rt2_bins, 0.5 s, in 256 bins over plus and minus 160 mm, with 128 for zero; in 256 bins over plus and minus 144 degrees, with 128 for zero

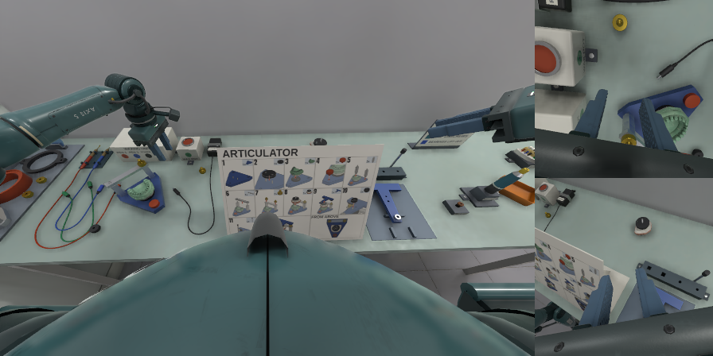R 408 -352 318, 53 46 -71, 65 -76 0, 30. L 539 344 124, 0 0 -100, -100 10 0, 40. Base. Head 0 52. Camera 104 0 541, 62 0 -79, 0 -100 0

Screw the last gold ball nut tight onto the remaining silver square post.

0 128 128 128 128 128 128 186 134 98 112 128 128 146 162 128 128 128 128 128
